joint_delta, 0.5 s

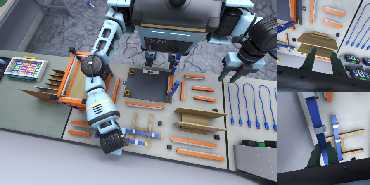R joints 110 14 -88 47 -93 89 -58, 657 -156 140, 0 0 -100, -100 -3 0, 17. L joints 133 66 -73 139 -70 103 -103, 330 263 328, 21 1 -98, -2 100 0, 39. Torso joints 436. Base. Camera 627 -42 834, -33 -10 -94, -18 98 -5

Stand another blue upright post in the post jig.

R501500500504500501504483 L500504501502501500498500 B501435499
